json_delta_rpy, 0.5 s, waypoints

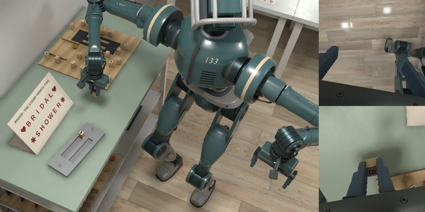R 308 -366 99, 1 -9 -100, 29 -95 9, 17. L 296 433 302, 0 0 -100, 0 -100 0, 110. Base. Camera 1044 499 1456, -50 -35 -79, -63 78 5

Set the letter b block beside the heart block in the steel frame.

{"right": {"position": {"x": 179.0, "y": 74.3, "z": -6.6}, "rotation": {"roll": -2.2, "pitch": -2.1, "yaw": -9.2}, "grip": 0.00}, "left": {"position": {"x": 0.1, "y": 0.1, "z": -0.1}}}
